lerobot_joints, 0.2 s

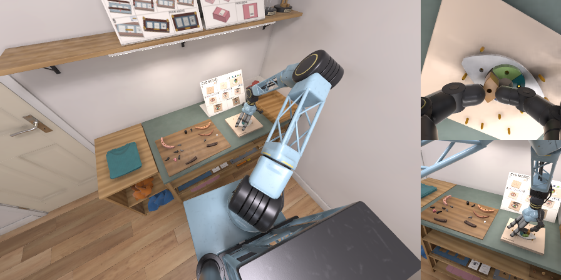R joints 56 58 34 92 -47 43 -120, 678 -411 55, 3 -5 -100, -50 86 -6, 12, tips 0 -19 158, 30 106 172, 0 16 160, -30 116 164. Torso joints 522. Camera 8 176 904, 55 -21 -81, -36 -93 0
{"j1.pos": 56.0, "j2.pos": 57.7, "j3.pos": 34.1, "j4.pos": 91.6, "j5.pos": -46.6, "j6.pos": 42.7, "j7.pos": -120.1, "grip.pos": 8, "thumb_x.pos": 0.0, "thumb_y.pos": -19.2, "thumb_z.pos": 157.8, "index_x.pos": 30.3, "index_y.pos": 105.8, "index_z.pos": 171.7, "middle_x.pos": 0.0, "middle_y.pos": 15.6, "middle_z.pos": 160.2, "ring_x.pos": -30.3, "ring_y.pos": 116.0, "ring_z.pos": 164.5, "t1.pos": 521.9}

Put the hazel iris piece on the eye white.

{"j1.pos": 55.8, "j2.pos": 57.9, "j3.pos": 33.8, "j4.pos": 91.7, "j5.pos": -46.8, "j6.pos": 42.3, "j7.pos": -119.8, "grip.pos": 0, "thumb_x.pos": 0.0, "thumb_y.pos": -11.6, "thumb_z.pos": 154.0, "index_x.pos": 30.3, "index_y.pos": 108.9, "index_z.pos": 169.3, "middle_x.pos": 0.0, "middle_y.pos": 3.1, "middle_z.pos": 153.5, "ring_x.pos": -30.3, "ring_y.pos": 119.1, "ring_z.pos": 161.8, "t1.pos": 521.9}
